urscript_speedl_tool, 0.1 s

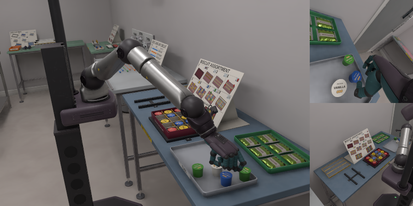R 197 549 828, 0 100 0, 80 0 -60, 27, tips 16 18 107, 16 76 108, 6 44 74, -10 40 66, -21 39 60. Base. Camera 1460, -3 34 94, 100 7 0

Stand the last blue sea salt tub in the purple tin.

speedl(in_tool([0.003, -0.004, 0.040, 0.00, 0.00, 0.00]), a=5)
rq_move(179)
set_thumb([0.000, 0.000, 0.000])
set_index([0.003, 0.010, 0.000])
set_middle([0.000, 0.000, 0.000])
set_ring([0.000, 0.000, 0.000])
set_little([0.000, 0.000, 0.000])
set_base([0.000, 0.000, 0.00])
